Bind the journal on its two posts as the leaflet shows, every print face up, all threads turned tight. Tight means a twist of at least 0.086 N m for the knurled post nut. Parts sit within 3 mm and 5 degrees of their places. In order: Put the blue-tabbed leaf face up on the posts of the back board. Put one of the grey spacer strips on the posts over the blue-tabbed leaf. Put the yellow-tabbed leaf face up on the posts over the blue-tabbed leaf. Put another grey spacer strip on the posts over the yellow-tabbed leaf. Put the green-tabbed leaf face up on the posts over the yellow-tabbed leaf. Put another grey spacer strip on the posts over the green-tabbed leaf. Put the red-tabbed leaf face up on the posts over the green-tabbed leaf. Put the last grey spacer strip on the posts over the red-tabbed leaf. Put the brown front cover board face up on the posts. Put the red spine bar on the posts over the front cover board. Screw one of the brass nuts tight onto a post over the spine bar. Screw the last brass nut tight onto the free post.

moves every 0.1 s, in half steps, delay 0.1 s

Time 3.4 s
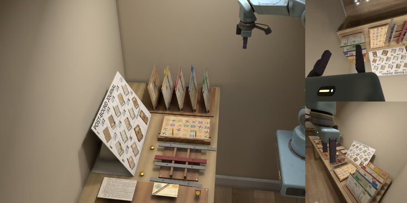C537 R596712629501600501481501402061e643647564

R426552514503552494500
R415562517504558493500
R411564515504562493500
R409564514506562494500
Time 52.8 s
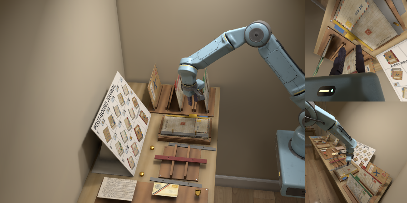C537 R536770608509600502422508438026e600677595

R536460594506572492500
R536476594504574490500
R532490584503566492500
R529500575504558493500
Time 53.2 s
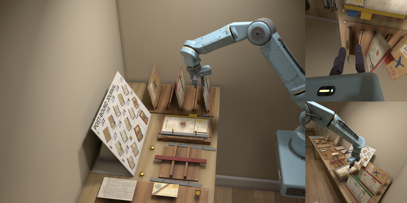C537 R544762628515599499402515489026e603676597

R522502554504542496500
R511502531503524497500
R506500514501510499500
R501502504
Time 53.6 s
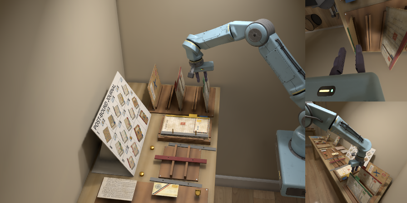C537 R549762639518598497403518517026e603680601

R500500500500500500500
R499500499
hold
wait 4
R504512499
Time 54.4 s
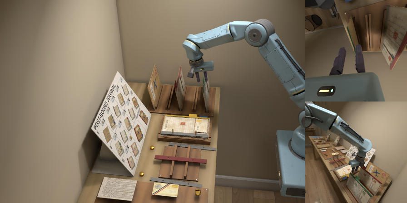C537 R549762639518598497403518517026e603680601

R507524499
R511538500499498499500
R516548499e503512517
R517546500e504510516
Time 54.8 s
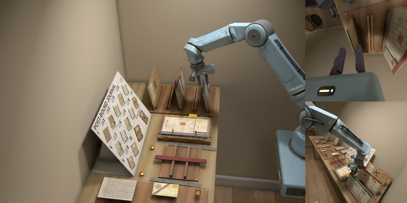C537 R550768639518598496403519516026e603681602

R514536500e503508508
R511526500501500499500e503506506
R508516497
R504506499
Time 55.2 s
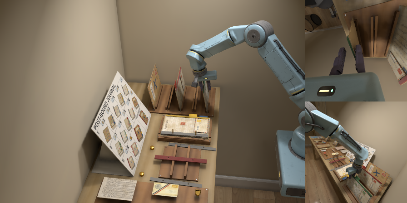C537 R553776639519598497403519516026e603683605

hold
hold
R500500500500500500474
hold
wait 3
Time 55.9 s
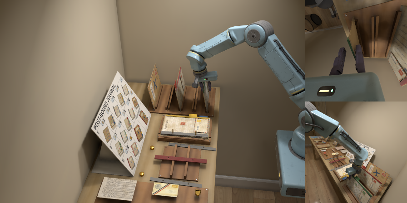C537 R554776638519598497403519516026e603683605

hold
hold
hold
hold
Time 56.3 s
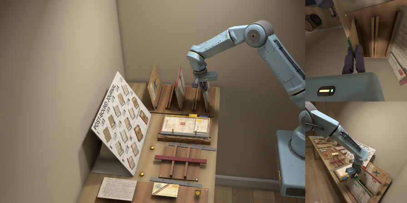C537 R554776638519598497403519516005e603683605

hold
hold
R500500500500500500500
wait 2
R497484500
R493466501
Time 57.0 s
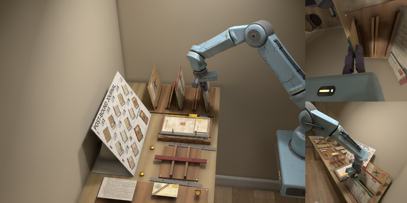C537 R553775638519598497403519516005e604682605

R490448499
R486438491
R476440462500506500500
R465454431500518500500
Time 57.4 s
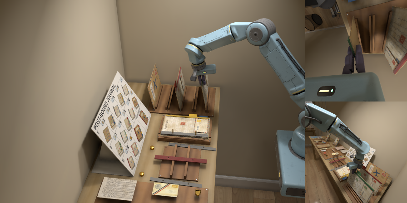C537 R551764637519598497403519517005e604679602

R441474418503542500500
R423490422504564501500
R413500426503570503500e451520470
R411502427503572503500e451524470
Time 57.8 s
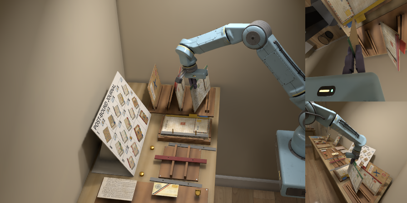C537 R534759618515599492419517556005e596678591

R410502426504574501500e449524463
R411502427504574501500
R421506437503566503500
R434514447503556503500
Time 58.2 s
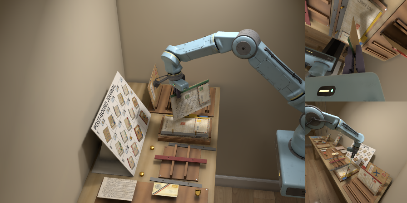C537 R517760604509599489455514588005e587683585

R461530469503534503500
R486544489501512501500
R499536501
R499520501
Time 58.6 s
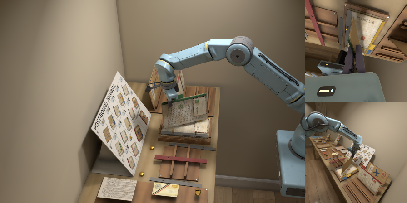C537 R510767598505599488474512596005e580687580

R500508500
hold
hold
hold
R501498501500500500512
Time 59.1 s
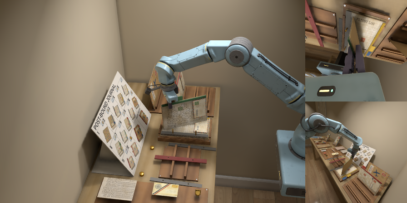C537 R510768598505599488474512596005e579689580

hold
R500500500
hold
R503500500497502500500
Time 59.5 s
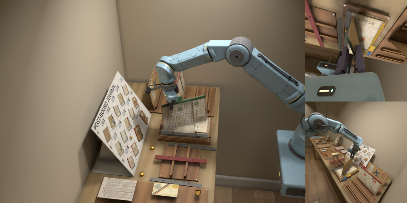C537 R510768598505599488474512596018e580688580

R506500500489502500500
R517498506483502503500
R534498511482502507500
R555496516486502511500
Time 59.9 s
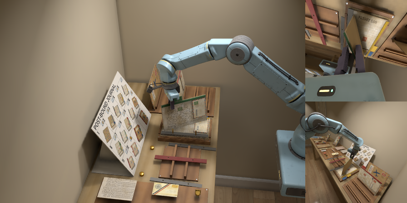C537 R514768599502598478475522594018e583687585

R569498522491504514500e568452534
R575496522493506518500
R578496522493506521500
R575496522494506523500
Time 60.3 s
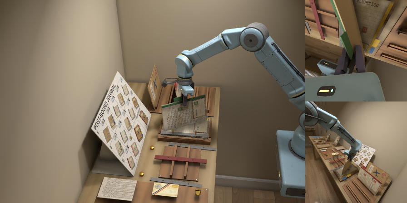C537 R528768603490596473475524594018e595678590

R573496523493506524500
R565496520490508530500
R551496514489510537500
R534498511489510540500
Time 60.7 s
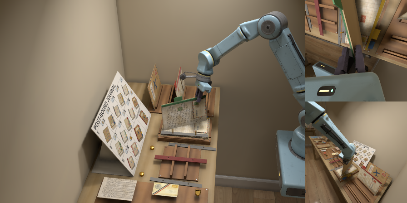C537 R543767607469589468475525594018e613670597

R520496509490510541500
R511496506490512541500
R508496503491510540500
R507496504493508538500
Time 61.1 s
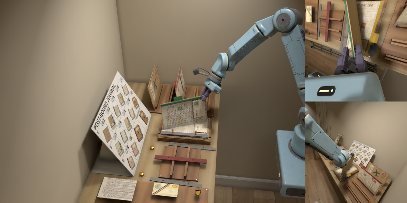C537 R547767608441573466475524594018e632672610

R506496503493508535500
R506496503494506534500
R504496501498506533500
R501496501498506533500
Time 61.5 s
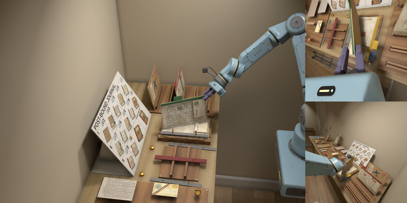C537 R548766609422553467474520594018e653689629

R501496501498506533500
R503496503500506531500
R504496501501504527500
R503496500500502520500
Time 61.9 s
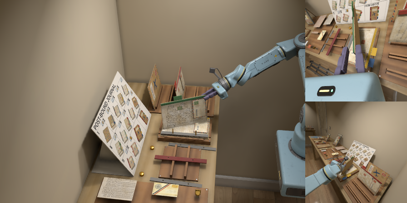C537 R549765609410531471474513596018e672727643

hold
R499500499500500503482
hold
R500502500
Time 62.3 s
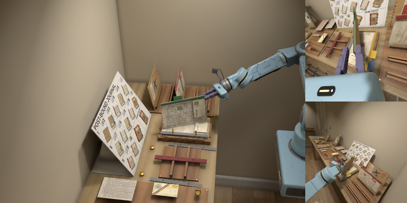C537 R549764609408527471474512596009e673733644

hold
hold
hold
hold
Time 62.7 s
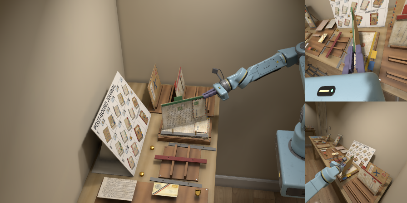C537 R549764609408527471474512596005e673733644

hold
R500486503493502499500
R500474506484506499500
R501474510470508498500
R503484514456512498500
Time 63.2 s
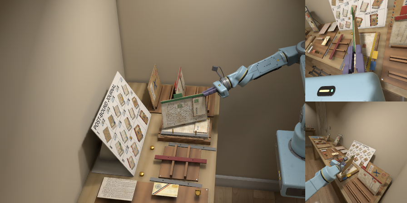C537 R549761610408526472477521595005e674732644

R503502517446514500500
R504516516441516500500
R506524514439516498500
R508532509439516498500
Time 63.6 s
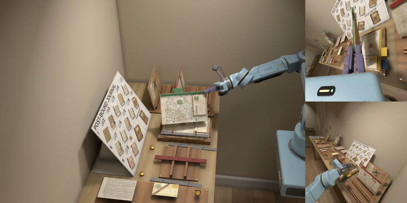C537 R550762613405515473487558580005e678745644

R508542500441516500500e516642476
R509554492439516498500e514650463
R510562487439516498500e513646451
R510562484442514498500e512630446
